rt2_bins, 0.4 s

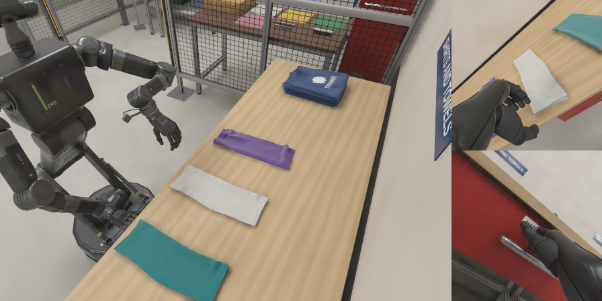R 446 -129 664, 79 1 -61, 61 0 79, 0, tips 65 95 80, 24 80 105, 5 84 111, -13 79 106, -32 69 91. L 448 128 962, 0 -1 -100, -100 1 0, 42, tips 15 -18 124, 21 -75 125, 4 -76 125, -12 -76 122, -28 -78 109. Base. Camera 1053 -459 1761, -34 61 -72, 88 48 0

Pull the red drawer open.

0 128 129 121 128 128 128 255 128 128 128 128 128 128 128 128 128 128 128 128 128 128 128 128 128 128 128 128 128 143 128 128 128 128 128 128 128 128 128 128 128 128 128 128 128 128 128 128
